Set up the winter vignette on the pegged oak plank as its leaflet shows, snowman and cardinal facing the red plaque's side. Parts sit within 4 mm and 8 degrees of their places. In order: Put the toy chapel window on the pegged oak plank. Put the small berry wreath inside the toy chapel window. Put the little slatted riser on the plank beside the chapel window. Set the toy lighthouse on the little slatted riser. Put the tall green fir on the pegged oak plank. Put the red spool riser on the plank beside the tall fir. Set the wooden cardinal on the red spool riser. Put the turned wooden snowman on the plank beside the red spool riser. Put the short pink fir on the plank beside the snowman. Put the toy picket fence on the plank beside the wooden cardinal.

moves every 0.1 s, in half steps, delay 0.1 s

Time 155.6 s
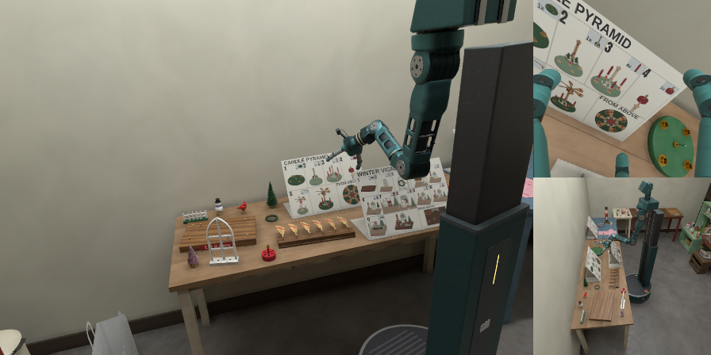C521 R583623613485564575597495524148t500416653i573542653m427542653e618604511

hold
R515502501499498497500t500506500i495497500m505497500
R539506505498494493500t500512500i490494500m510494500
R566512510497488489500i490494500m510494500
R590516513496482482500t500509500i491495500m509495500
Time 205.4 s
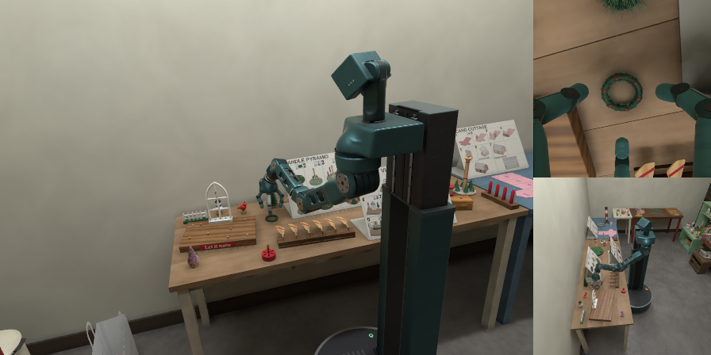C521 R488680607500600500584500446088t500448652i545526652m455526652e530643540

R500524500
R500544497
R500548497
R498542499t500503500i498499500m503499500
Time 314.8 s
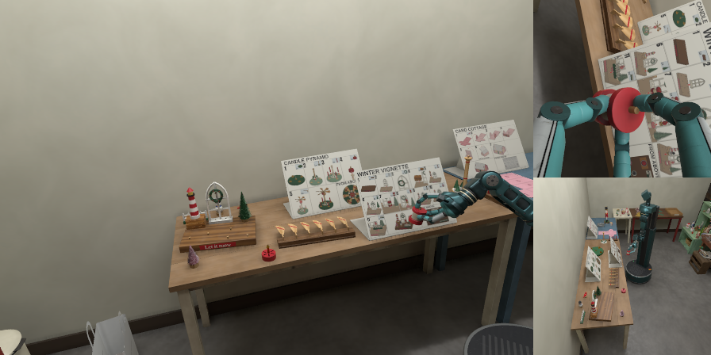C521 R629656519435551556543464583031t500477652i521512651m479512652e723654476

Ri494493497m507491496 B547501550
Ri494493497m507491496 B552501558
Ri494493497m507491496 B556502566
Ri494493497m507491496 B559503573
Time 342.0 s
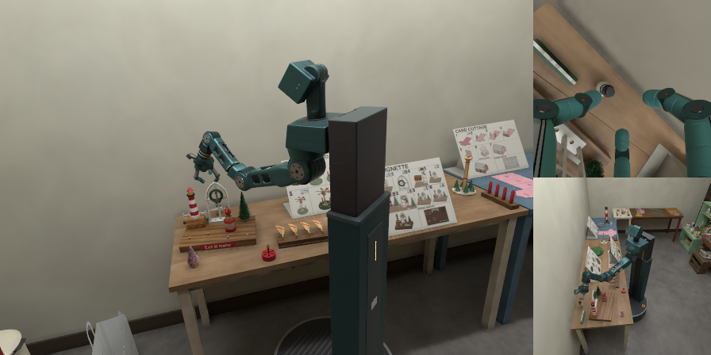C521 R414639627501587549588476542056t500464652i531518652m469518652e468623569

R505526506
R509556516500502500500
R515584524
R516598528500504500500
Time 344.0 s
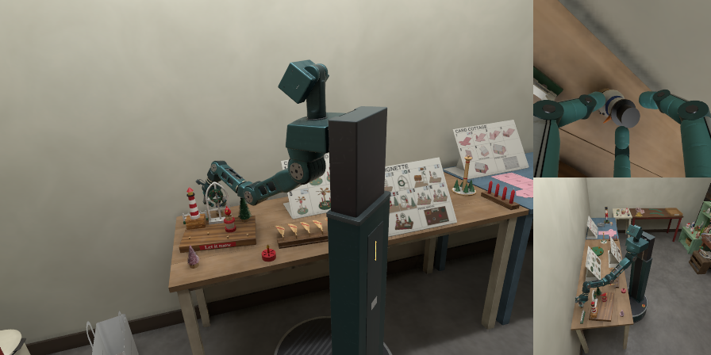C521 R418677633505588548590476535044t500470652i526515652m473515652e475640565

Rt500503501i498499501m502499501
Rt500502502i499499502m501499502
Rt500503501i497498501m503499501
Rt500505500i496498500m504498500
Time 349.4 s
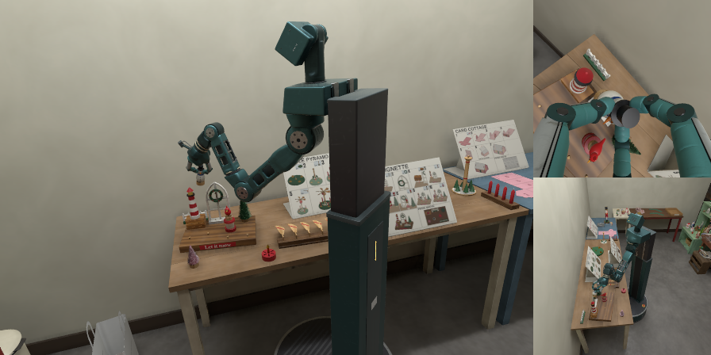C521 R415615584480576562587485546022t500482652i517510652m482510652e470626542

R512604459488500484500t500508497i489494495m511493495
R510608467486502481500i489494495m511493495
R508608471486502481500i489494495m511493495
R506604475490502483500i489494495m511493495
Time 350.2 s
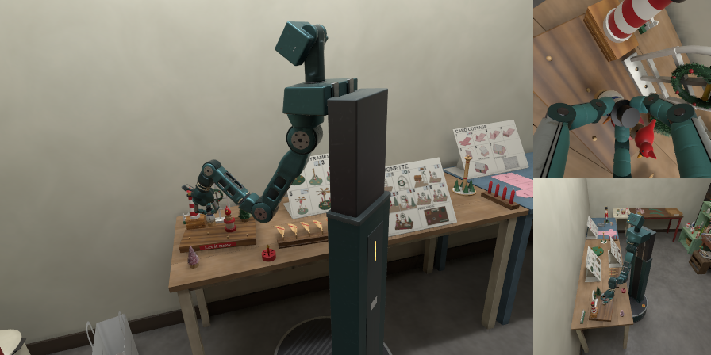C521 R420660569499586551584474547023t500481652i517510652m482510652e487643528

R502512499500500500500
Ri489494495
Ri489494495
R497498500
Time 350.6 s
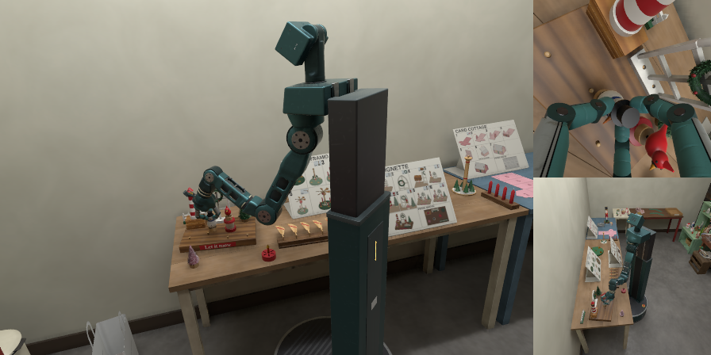C521 R420663569499586551584474547023t500481652i517510652m482510652e488644527

R486498495
R473500490499500498500
R470502490
R475502494
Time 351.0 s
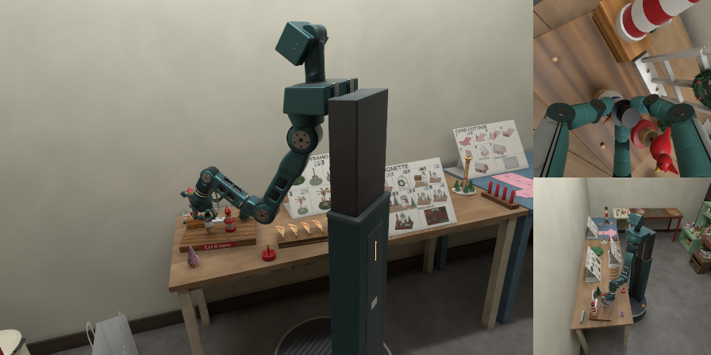C521 R416663568499587550584473547023t500481652i517510652m482510652e484642527

R486500495
hold
hold
hold
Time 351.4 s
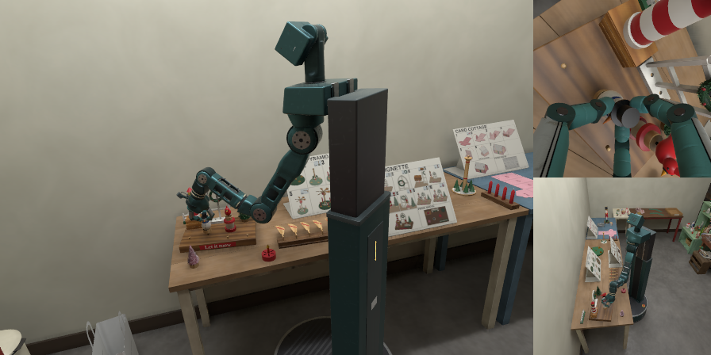C521 R414663567499587550584473547023t500481652i517510652m482510652e483641527

hold
R501502502
R501506502
R501508502
R501510502
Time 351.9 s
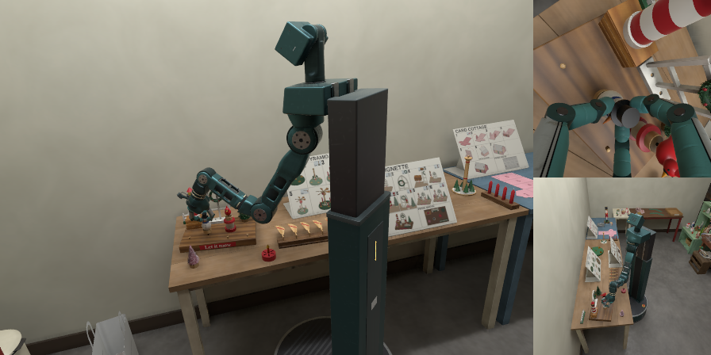C521 R414664567499587550584473547023t500481652i517510652m482510652e484641527

R500512500
R500512500
R500512500
R500512500
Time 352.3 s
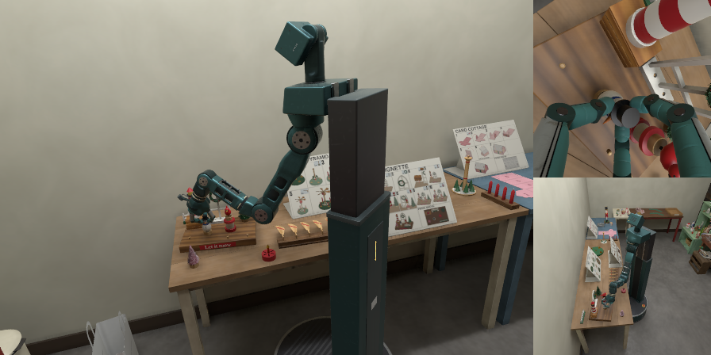C521 R414667567499587550584473547023t500481652i517510652m482510652e485642527

R500510500
hold
Rt500509496i488494494m512492494
Ri487493494m512492494
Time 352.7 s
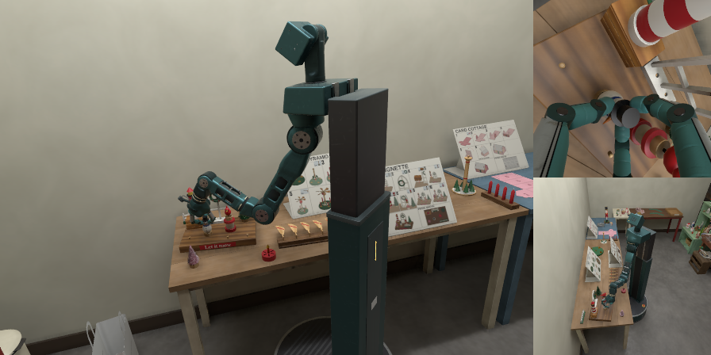C521 R414668567499586550584473547023t500481652i517510652m482510652e485642527

Ri488494494m512492494
Rt500506497i492496496m508495496
Rt500501499i498499499m502499499
Rt500499500i501500500m499500500
R500502500t500499500i501501500m499501500
Rt500498500i502501500m498501500
Rt500497500i502501500m498501500
Rt500492500i506504500m494504500
Rt500491500i509505500m491505500
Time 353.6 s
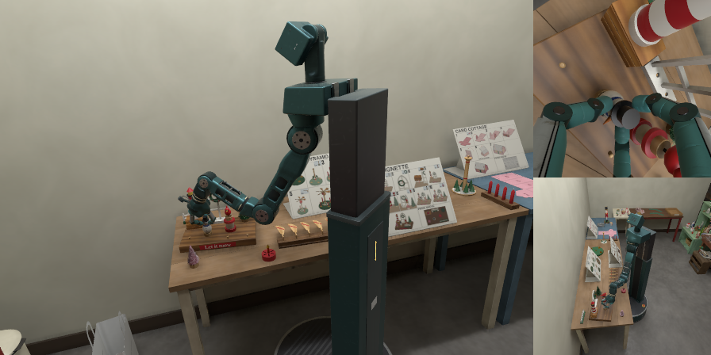C521 R414668567499586550584473547029t500478652i520511652m480512652e485642527

hold
Ri504502500m497502500
hold
R500500500
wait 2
R498474484
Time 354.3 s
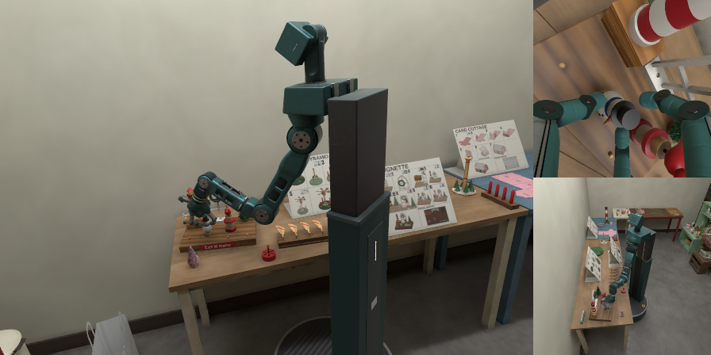C521 R414668567499587550584473547046t500470652i527516652m473516652e485642527

R495452464t500495500i503502500m497502500
R489452428493496500500t500494500i504502500m496502500
R485468396482492499500
R481488382473488498500
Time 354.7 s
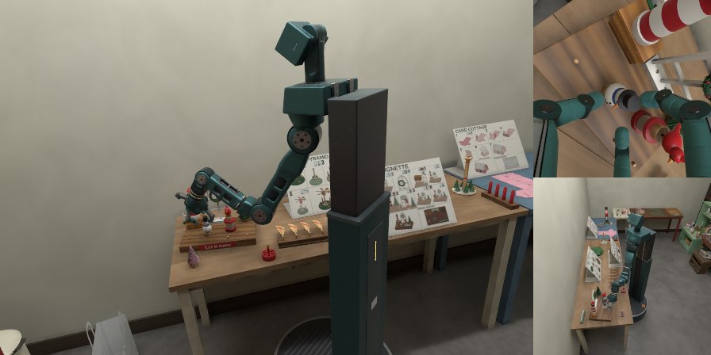C521 R413660556498588547583475550053t500465652i530517652m470517652e481641523

R480506380469484498500
R481520384468484497500
R481528394472488496500
R483534418482492499500
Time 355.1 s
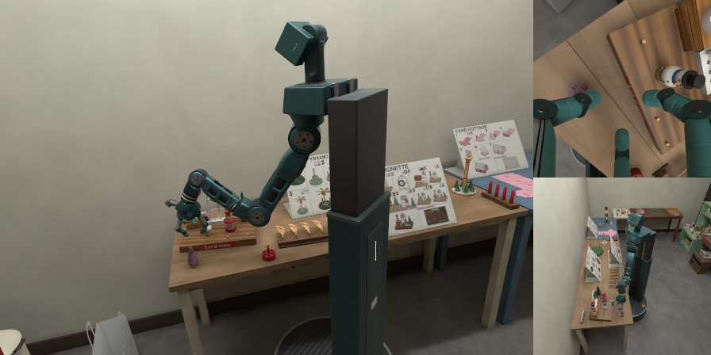C521 R408662530496596526577486563056t500464652i531518652m469518652e479640518

R488536447490496500500
R494524475
hold
hold
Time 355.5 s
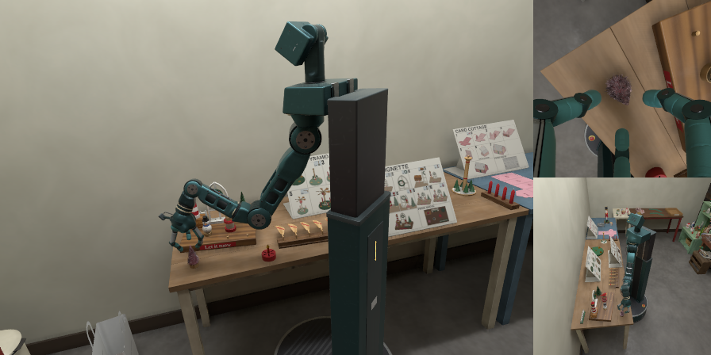C521 R406668520496598520575489565056t500464652i531518652m469518652e480640516

R501500502
R501504502
R501528504
R500552510
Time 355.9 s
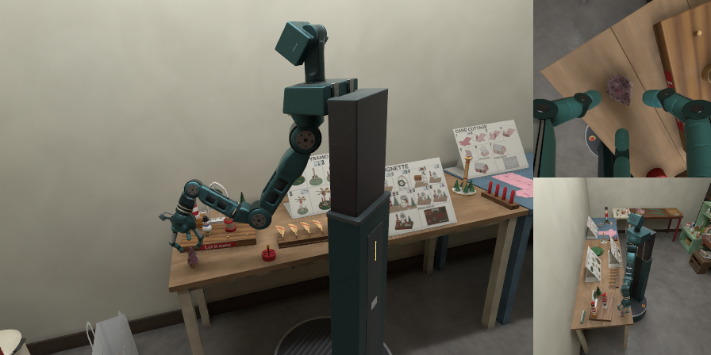C521 R406669521496598520575490565056t500464652i531518652m469518652e481641516

R501558512
R500550510t500501500i498499500m502499500
R499538508t500504500i496498500m504498500
R499526506
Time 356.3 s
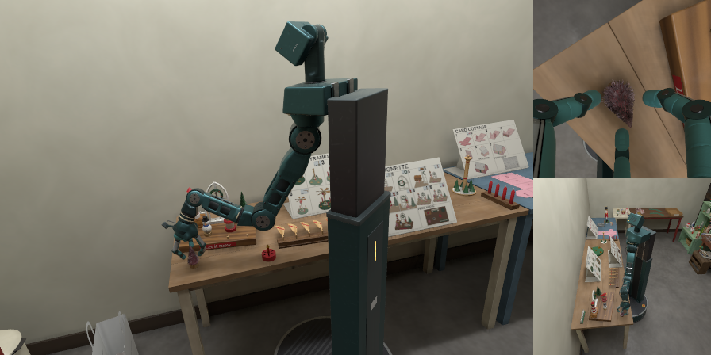C521 R406680523496598520575490565054t500464652i530518652m470518652e484643516

Rt500504500i496498500m503498500
R500504500t500499500i499500500m501500500
Rt500503500i495497499m505497499
R500500500t500501500i499499500m501499500
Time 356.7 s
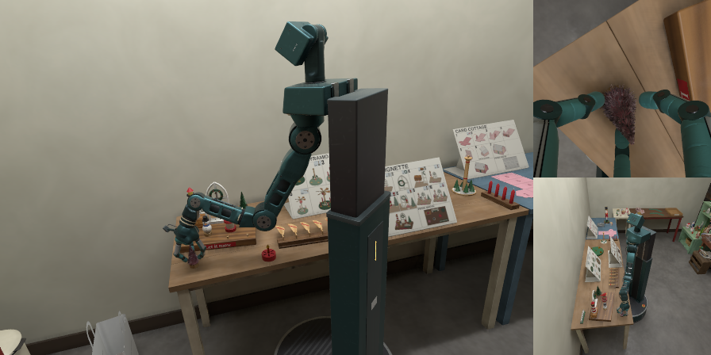C521 R406683523496598520575490565047t500467652i527516652m473516652e485643516

Rt500503501i496498501m503498501
Rt500503501i497498501m503498501
Rt500504500i496498500
Rt500505500i495497500m505497500
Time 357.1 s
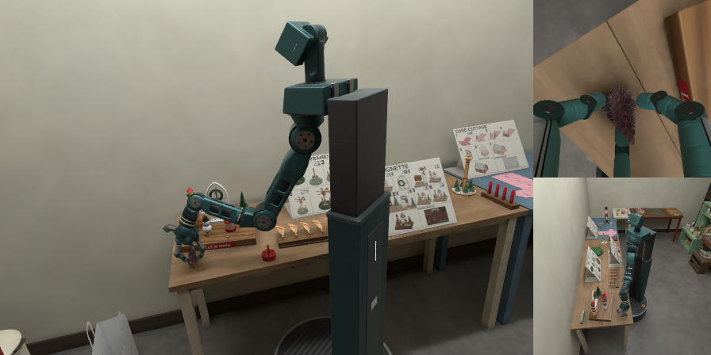C521 R406683523496598520575490565039t500471653i523513653m476514653e485643516

Rt500505500i495497500m505497500
Rt500505500m505497500
Rt500505500i495497500m505497500
Rt500502499i498499499m502499499
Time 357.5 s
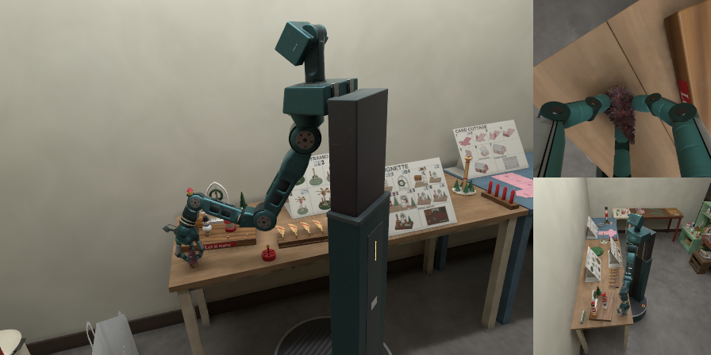C521 R406683523496598520575490565029t500476653i519511653m481511653e485643516

Rt500506498i491495496m508495496
Rt500511495i485492492m514492492
Rt500513494i483490490m517490490
Rt500513494m516491491
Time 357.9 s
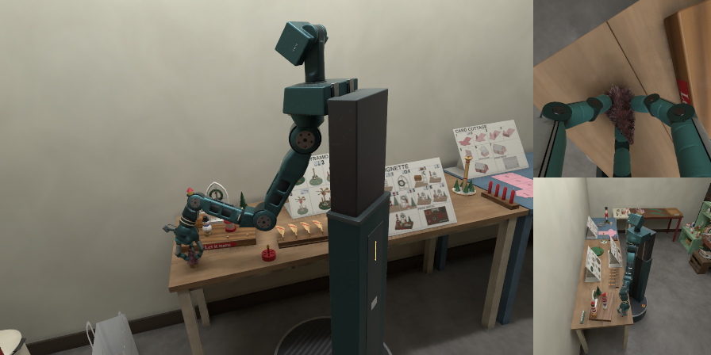C521 R406683523496598520575490565026t500477652i517510652m482510652e485643516

Ri484491491
Rt500510496i487492494m513493494
Rt500508497i489494495m510494495
hold
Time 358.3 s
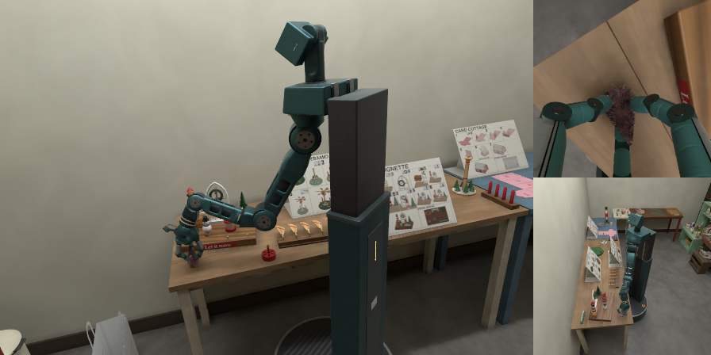C521 R406683523496598520575490565025t500477652i517510652m483510652e485643516

R499488506
R498466511
R494444532500504500500
R490436560498514501500
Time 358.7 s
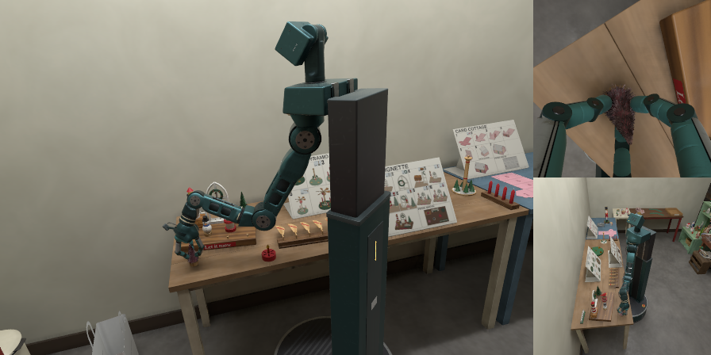C521 R406678525496598520575490565026t500477652i517510652m482510652e482642518

R485438584497526502500
R482450596497534502500
R483462600498536501500
R483474600498532501500
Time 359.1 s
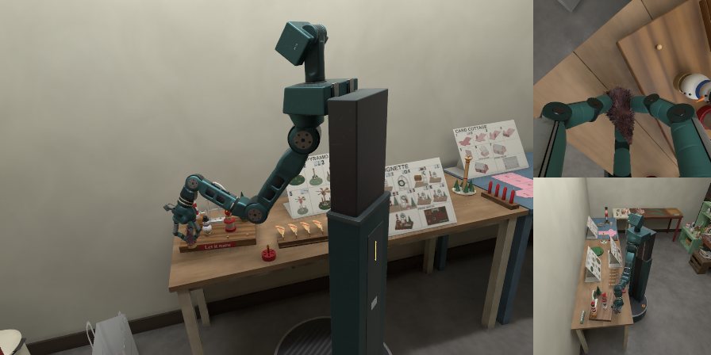C521 R403666543498598519587492549026t500477652i517510652m482510652e475636527

R485490584498522501500
R490510560500512500500
R495518534t500510496i488493494m511493495
Rt500509496i489493494m510494495
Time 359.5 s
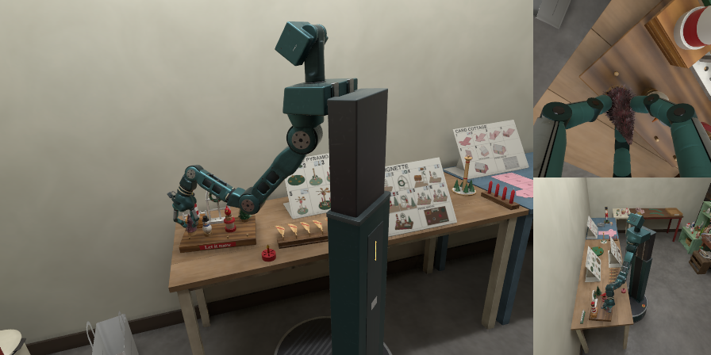C521 R400665559501598518593492537026t500477652i517510652m482510652e473632533

hold
hold
R500500500
R498502501
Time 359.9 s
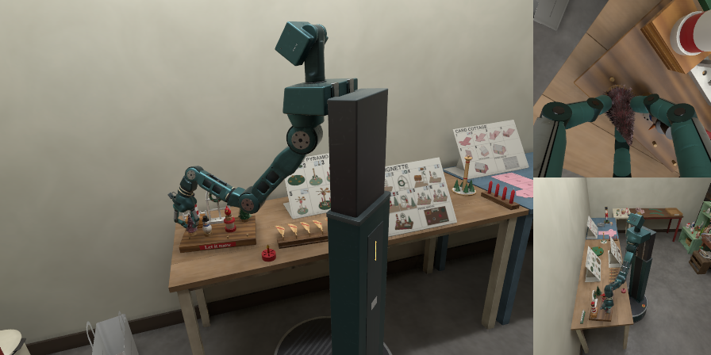C521 R400666559501598518593492537026t500477652i517510652m482510652e473632533

R486506508498500501500
R474512512497500500500
R474514512497500500500
R480514510
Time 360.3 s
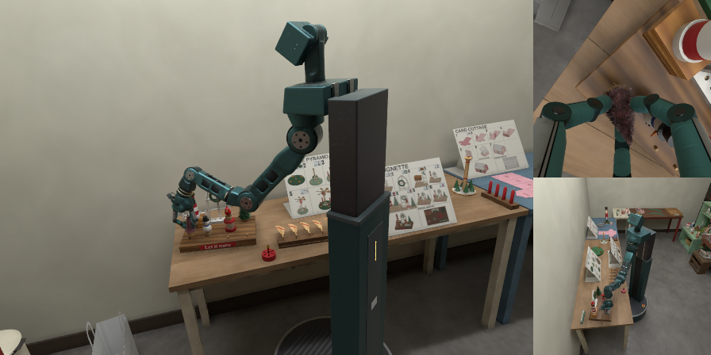C521 R396668561501599517593493537026t500477652i517510652m482510652e470629535

R489510506
R497502502500500500500
hold
hold
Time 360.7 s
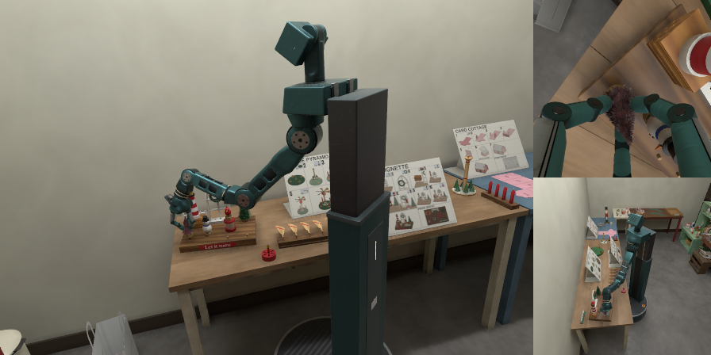C521 R394669562501599516593493537026t500477652i517510652m482510652e469628535

hold
R502504499
R502506499
R500508497
R500508497
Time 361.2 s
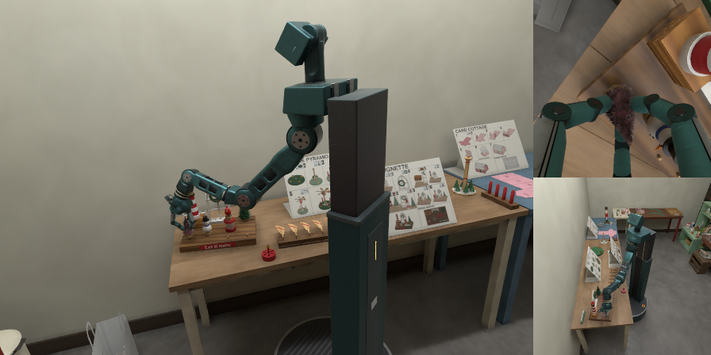C521 R395670562501599516593493537026t500477652i517510652m482510652e470629535

R502510499
R500512500
R500512500
R500510500
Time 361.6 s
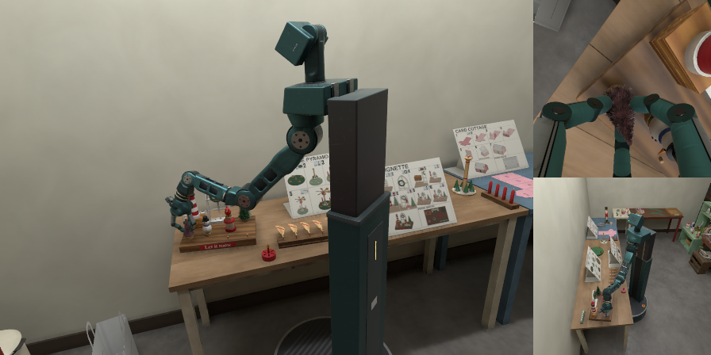C521 R395672562501599516593493537026t500477652i517510652m482510652e470629535

R500508500
hold
Rt500510496i489492495m511493495
Rt500509496i490493495m510493495
Rt500510496i488492494m512492495
Rt500506498i493495497m506496497
Rt500501500i499499500m501500500
Rt500499500i501500500m499500500
Rt500498500i501501500m499501500
Rt500498500i502501500m498501500
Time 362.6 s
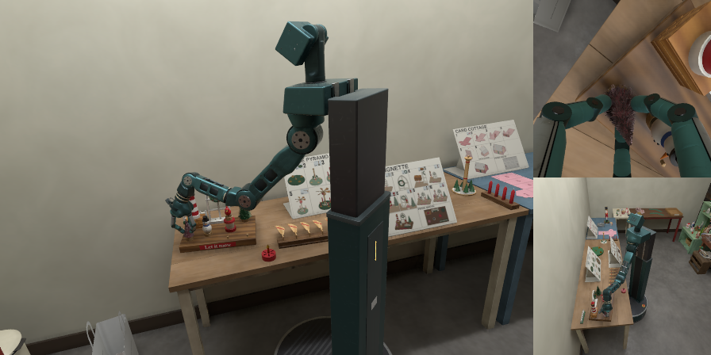C521 R395674562501599517593493537028t500476653i518511653m481511652e470630534

Rt500497500i502501500m498501500
Rt500492500i508505500m492505500
Rm493504500
Rt500496500
